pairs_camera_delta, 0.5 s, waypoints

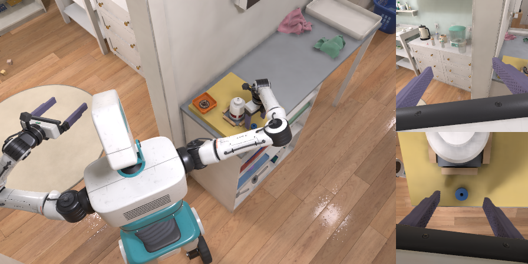R 281 -53 1600, 4 55 84, 80 -52 30, 92. L -481 -103 1203, 32 -61 73, 95 18 -27, 128. Base. Camera 1413, -4 -54 -84

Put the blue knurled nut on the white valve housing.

R: position x=+1 y=+21 z=+32 rotation rx=+0.0 ry=+0.0 rz=+0.1 grip=-40 | L: position x=+0 y=+0 z=+0
